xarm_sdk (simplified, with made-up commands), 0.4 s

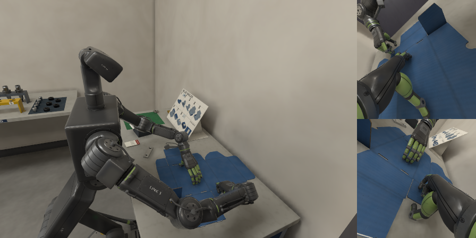R 544 -187 804, -1 12 -99, 1 99 12, 30, tips 16 16 107, 16 78 107, 6 44 74, -10 40 66, -21 39 60. L 436 15 797, 2 -2 -100, -17 99 -3, 96, tips 15 37 105, 21 -130 107, 4 -131 108, -13 -131 105, -30 -124 85. Base. Camera 96 -727 1569, 30 84 -45, 95 -31 5
right.set_servo_cartesian([543.9, -186.9, 804.0, 173.0, -0.6, 179.4])
right.set_gripper_position(265)
right.move_thumb(16.0, 15.8, 106.9)
right.move_index(16.2, 77.6, 107.2)
right.move_middle(6.0, 43.8, 73.9)
right.move_ring(-10.0, 40.1, 66.5)
right.move_little(-20.9, 38.9, 59.8)
left.set_servo_cartesian([436.0, 15.4, 796.6, -178.6, 0.9, -170.2])
left.set_gripper_position(850)
left.move_thumb(14.8, 37.2, 104.8)
left.move_index(21.0, -130.1, 107.1)
left.move_middle(4.2, -130.8, 107.9)
left.move_ring(-12.7, -131.0, 104.8)
left.move_little(-30.3, -124.1, 84.6)
base.move(0.0, 0.0, 0.0)

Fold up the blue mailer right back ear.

right.set_servo_cartesian([544.7, -176.4, 798.2, 173.1, -0.6, 179.3])
right.set_gripper_position(261)
right.move_thumb(16.2, 16.3, 106.1)
right.move_index(16.5, 78.0, 107.2)
right.move_middle(6.0, 43.8, 73.8)
right.move_ring(-10.1, 39.4, 66.1)
right.move_little(-20.5, 38.9, 59.8)
left.set_servo_cartesian([433.1, 20.5, 780.4, -181.8, -0.1, -170.1])
left.move_thumb(15.0, 31.8, 109.2)
left.move_index(21.0, -129.2, 107.8)
left.move_middle(2.6, -110.8, 116.9)
left.move_ring(-12.6, -131.1, 104.7)
left.move_little(-30.5, -124.5, 83.8)
base.move(0.0, 0.1, 0.0)
